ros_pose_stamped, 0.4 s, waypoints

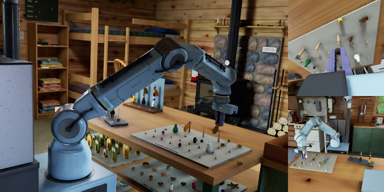R 659 -183 95, -1 0 -100, -17 -99 1, 11. Base. Camera -427 -871 432, 67 72 -19, 74 -67 6
pose: {position: {x: 0.6587, y: -0.1828, z: 0.0949}, orientation: {x: 0.996, y: -0.086, z: -0.005, w: 0.003}}
gripper: {position: 0.0106}
base: {forward: 0.0000, left: 0.0000, turn_left: 0.000}

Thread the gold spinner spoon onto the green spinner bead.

pose: {position: {x: 0.6339, y: -0.0991, z: 0.1498}, orientation: {x: 1.000, y: 0.013, z: -0.003, w: 0.002}}
gripper: {position: 0.0081}
base: {forward: 0.0000, left: 0.0002, turn_left: 0.000}
